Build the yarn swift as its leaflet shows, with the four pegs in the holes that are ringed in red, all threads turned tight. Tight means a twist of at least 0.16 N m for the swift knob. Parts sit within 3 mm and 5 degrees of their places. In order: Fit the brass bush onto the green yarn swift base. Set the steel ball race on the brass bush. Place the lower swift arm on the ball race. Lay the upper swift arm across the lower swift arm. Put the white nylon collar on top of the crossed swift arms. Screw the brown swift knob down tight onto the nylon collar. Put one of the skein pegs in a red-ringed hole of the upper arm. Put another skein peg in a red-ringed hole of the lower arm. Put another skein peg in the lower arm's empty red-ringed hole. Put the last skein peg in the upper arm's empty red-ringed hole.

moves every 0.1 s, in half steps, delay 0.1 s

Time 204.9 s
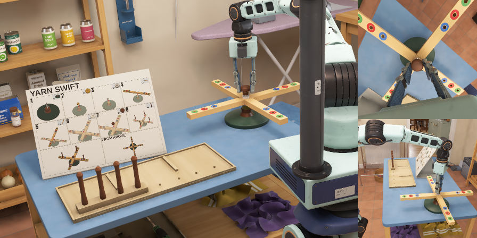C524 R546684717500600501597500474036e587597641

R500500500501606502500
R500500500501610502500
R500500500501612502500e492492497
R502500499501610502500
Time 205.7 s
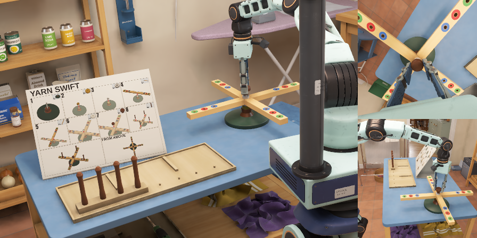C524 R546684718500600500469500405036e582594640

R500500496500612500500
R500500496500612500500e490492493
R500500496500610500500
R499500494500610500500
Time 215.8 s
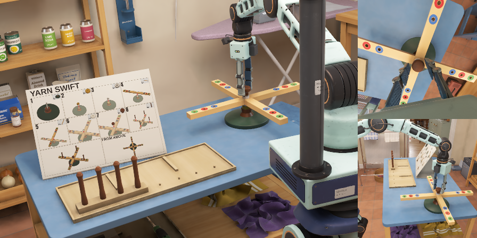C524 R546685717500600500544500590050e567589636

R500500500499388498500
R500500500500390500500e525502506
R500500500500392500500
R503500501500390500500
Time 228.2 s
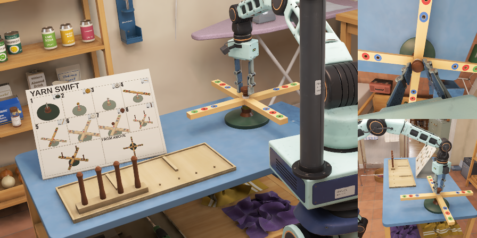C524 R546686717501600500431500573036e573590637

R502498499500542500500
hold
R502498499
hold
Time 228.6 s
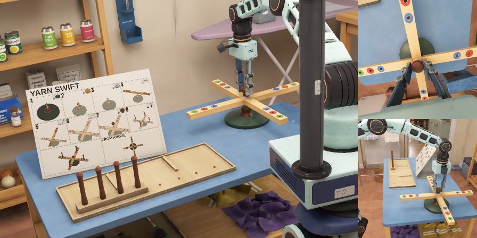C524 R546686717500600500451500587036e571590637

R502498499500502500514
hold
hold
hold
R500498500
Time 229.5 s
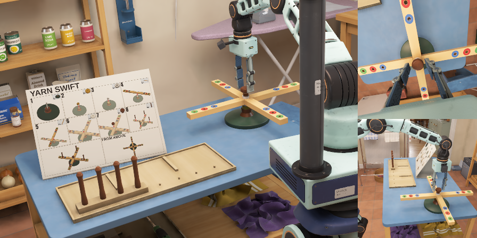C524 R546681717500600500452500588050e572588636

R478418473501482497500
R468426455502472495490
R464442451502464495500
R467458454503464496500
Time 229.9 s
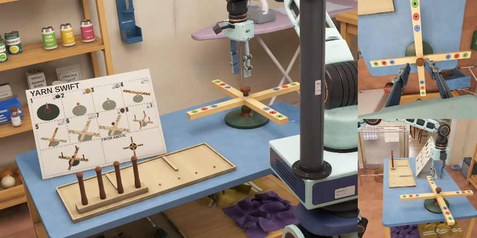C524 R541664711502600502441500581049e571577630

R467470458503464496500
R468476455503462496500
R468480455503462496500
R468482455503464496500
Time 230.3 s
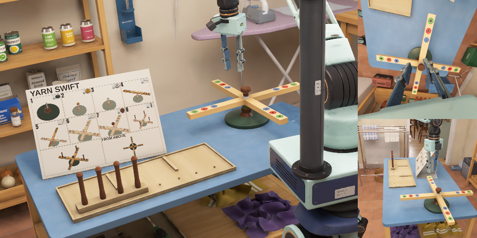C524 R534657702504600505421500561040e571566622

R465484454503464496500
R465486453504462498500
R467488454505464497500
R468490455505464497500
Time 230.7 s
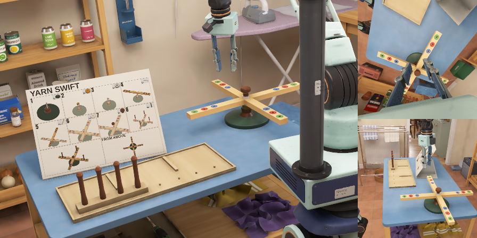C524 R527653692504599510407500536040e570559614

R465492454504464498500
R465492453504462500500
R466494452504464500500
R466494452504464500500
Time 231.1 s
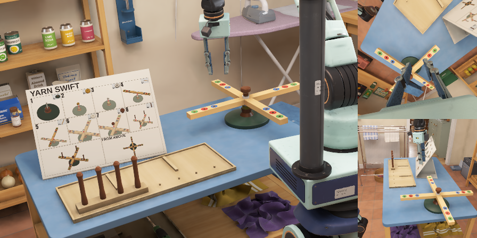C524 R520652682502599515400500509040e571553606

R465496454504464500500
R465498453504462500500e510486480
R466500452504462500500
R467500454504464503500
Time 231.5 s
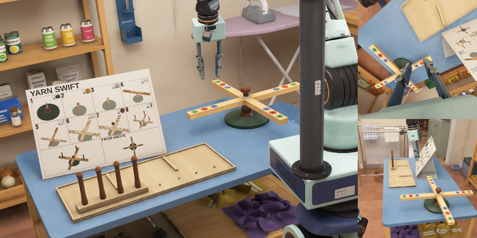C524 R512651671497598519402500481040e572549600

R464502451504464503500
R465502453504464503500
R465504453504462503500
R466504452504462503500
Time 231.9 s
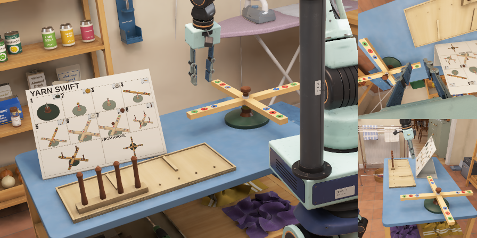C524 R504651661490597520411500455040e573546596

R466504452504464503500
R465506453504464503500
R465508454504464503500
R465510453504462505500
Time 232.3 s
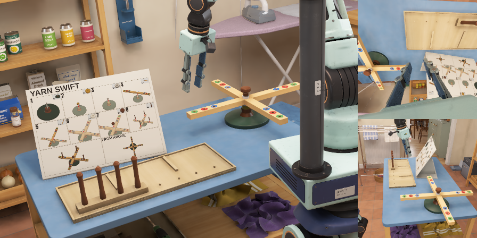C524 R498652652483597520424500435040e574545593

R465510453503462505500
R467512454502464504500
R467514454502464504500
R465514453501462506500
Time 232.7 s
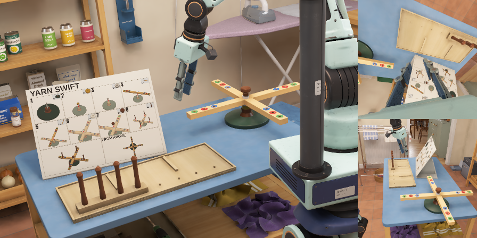C524 R489654640475595516448501414040e575545592

R465514454501462506500
R465518454500464504500
R465518454500464504500e501518535
R466520456501464506500
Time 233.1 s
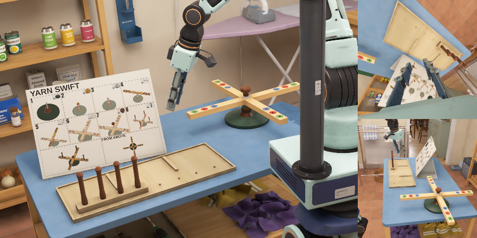C524 R482658630467594509474500403040e575546596

R467522458501464506500
R464524457501462506500
R464526457498462505500
R468528460498462505500
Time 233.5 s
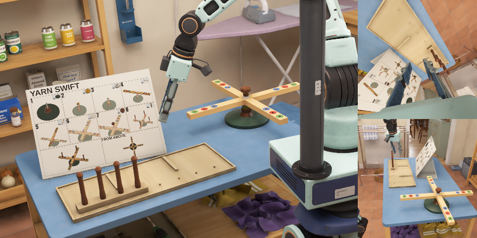C524 R474662621462593500502501400040e574551604

R466532461498464505500
R463540460498464505500
R456554454498466505500
R453566456498470505500
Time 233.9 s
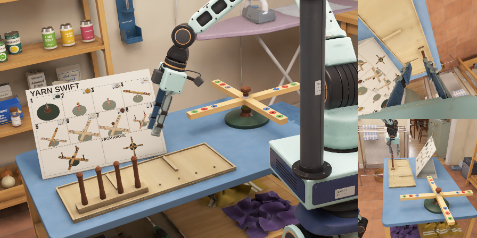C524 R466669612461591488530500405040e569560615

R459568464500480504500
R467562476501490502500
R477548484
R485530492
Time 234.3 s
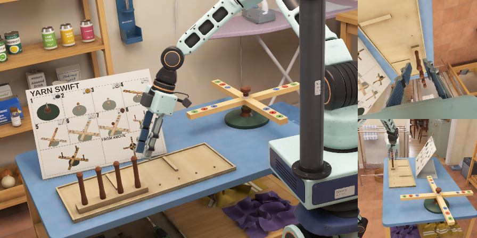C524 R457684604461590480545500411040e557572622

R495514498
hold
R500500500
hold
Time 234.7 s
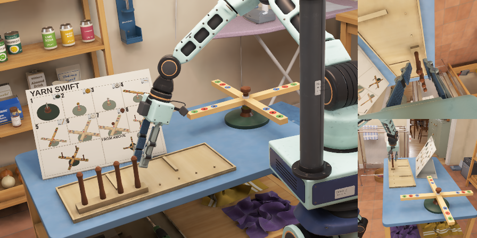C524 R455688603461590481545500411040e554574622

hold
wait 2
R494510496
R489522494
R486532493
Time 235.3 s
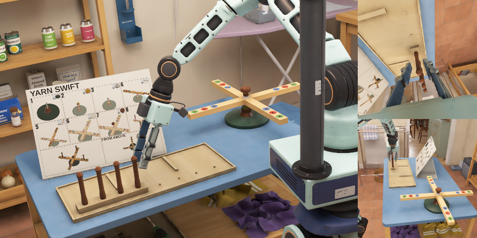C524 R454689602461590481545500411040e553574621

R486534493
R485532492
R488528493
R492516497
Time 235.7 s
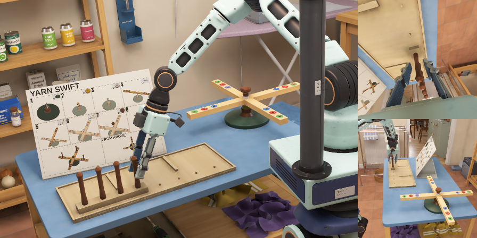C524 R451697601461590480545500411040e548578622

hold
hold
R502500499498500501460
hold
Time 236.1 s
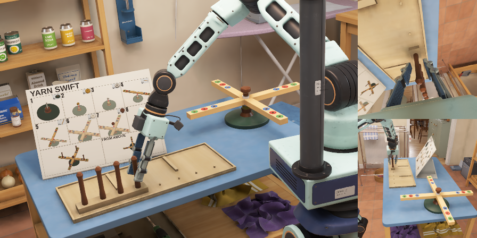C524 R451698600461590481545500411040e546579621

hold
hold
hold
hold
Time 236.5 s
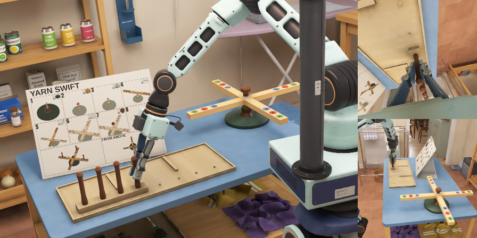C524 R451698600461590480545500411013e546580622

hold
hold
R500480500
R501458502
R512440512
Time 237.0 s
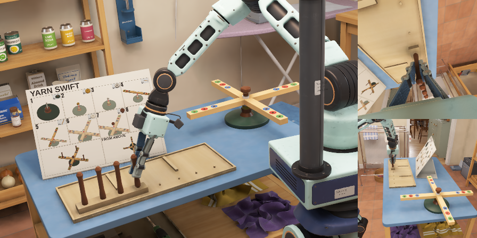C524 R451695600461590480545500411013e547579622

R525432526500504500500
R544436543500510500500
R560446558500514500500e580464505
R569460567500522500500
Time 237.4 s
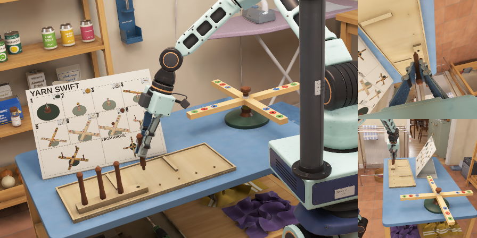C524 R456683606460590482541500409013e557570620

R572468574499528498500
R571472573499532498500
R572474574500536500500
R575478575500536500500
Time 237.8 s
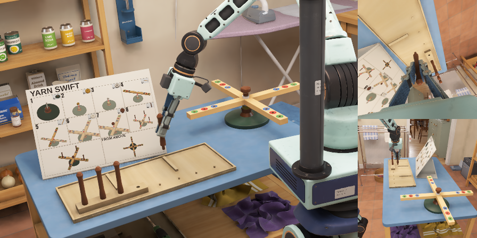C524 R474674623457590492519500402013e574562618

R575480575499536498500
R573480576499536498500
R572480574500536500500
R575482575500538500500
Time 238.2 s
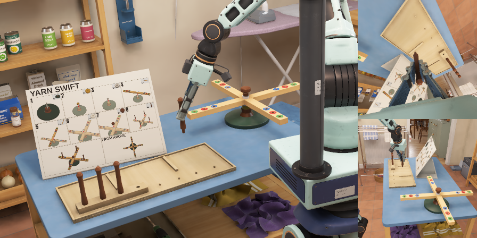C524 R490669639456590504492500400013e585555612

R575484575500536500500
R576484577501536497500
R576486577502538499500
R573486576500538500500
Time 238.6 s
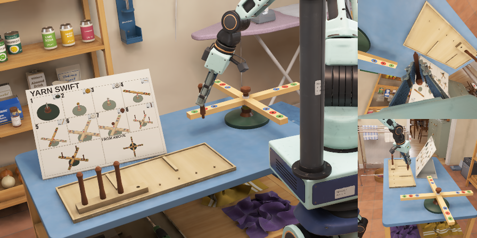C524 R506666656459590515465500406013e593551605

R576486577500536500500
R576486577500536500500
R575486575500536500500
R576486577501538497500e505498496
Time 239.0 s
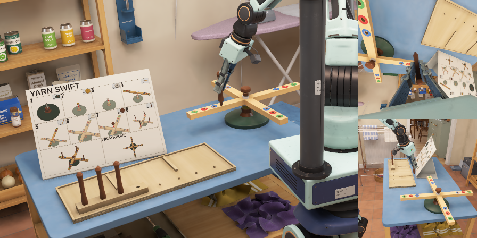C524 R521663670463590524444499417013e596549602

R575488575501538497500
R576490577502538499500
R574490578502536499500
R573492576502536499500
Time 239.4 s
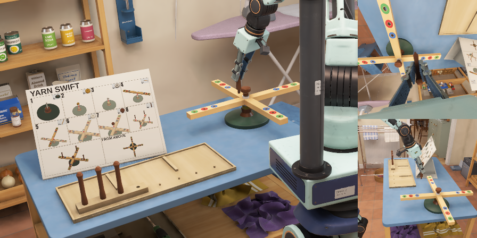C524 R539660689473590535421500439013e597549602

R576492577502536499500
R576494577500536500500
R576494577500538500500
R575498575502538499500
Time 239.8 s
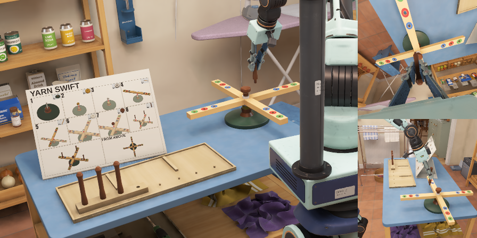C524 R556659706483590540407499463013e597552606

R576498577502536499500
R576504577502534499500
R575510575502530499500
R571522573502524499500
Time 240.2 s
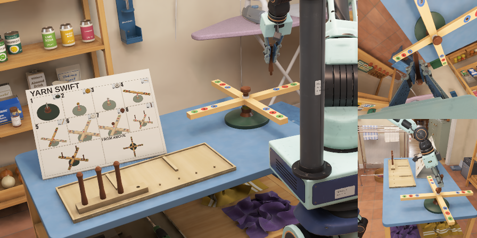C524 R572660722494590543401499488013e595557614

R567534568502518499500
R547548549
R527556529502504499500
R512548512
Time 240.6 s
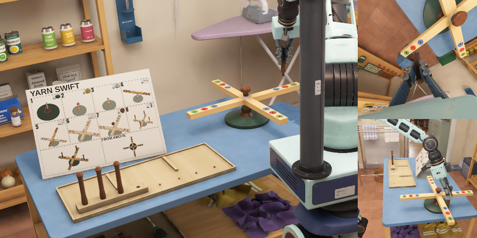C524 R584666734499590543400500499013e597568624

R501534502
R499516498
hold
hold
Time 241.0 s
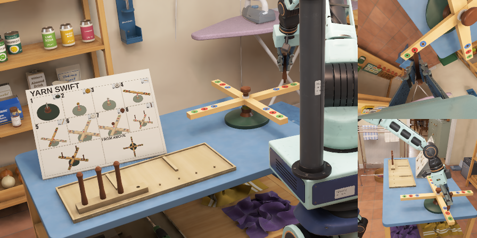C524 R586674735500590544400500500013e597571627

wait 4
R501512502
R501520502
R501522502
R500518500
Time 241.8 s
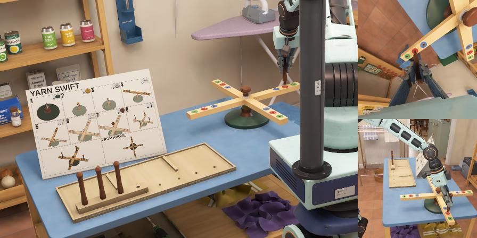C524 R586676736500590544400500500013e597573628

R498516501
R498518501
R500518500
R500516500
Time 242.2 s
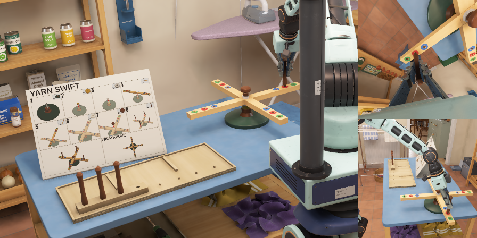C524 R586680736500590544400500500013e597574629

R500508500
R500502500
R500500500
hold
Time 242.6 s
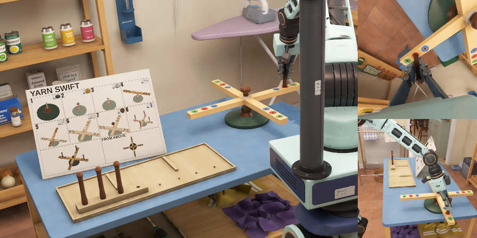C524 R586682736500590544400500500013e597575630

R500500500500500500529
hold
hold
hold
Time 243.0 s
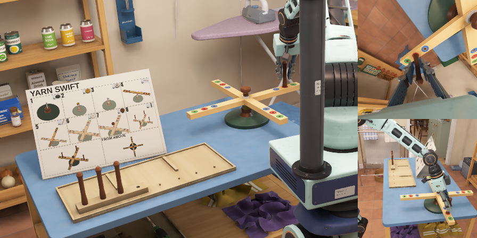C524 R586682736500590544400500500032e596575630

hold
hold
R500496500
R501482493e508488489
R501462484e510472480
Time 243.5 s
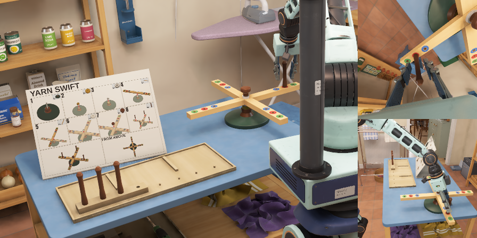C524 R586682736500590544400500500042e596575629

R500446471e507458468
R498442459500498500500
R487448435500494500500
R475460414498488501500
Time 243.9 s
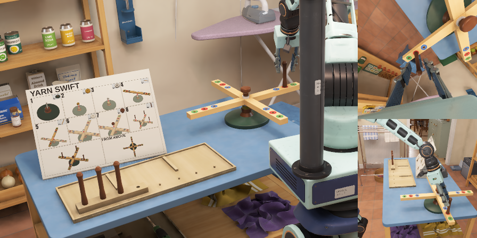C524 R586673731500590544400500500042e598566623

R460472404497480499500
R447482406497474499500
R437490408498468501500
R433492410498462501500
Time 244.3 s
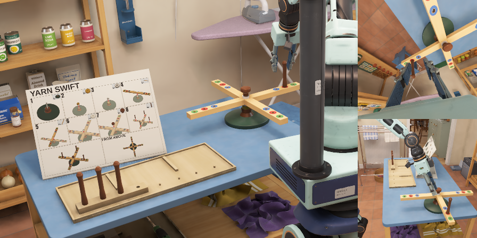C524 R578665711494590544401501486042e598553608

R431494413498460501500
R425498416498460501500
R422500417498460501500
R421500420497460499500
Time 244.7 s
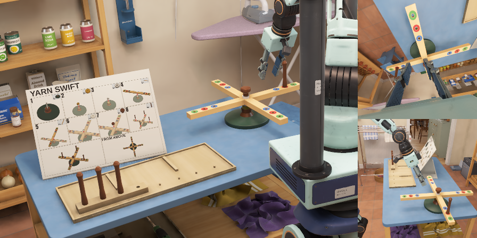C524 R565663694484590541407500462042e600547598

R419500421498460501500
R418500424498462501500
R416502424498460501500e511500495
R414502425498460501500e510504502
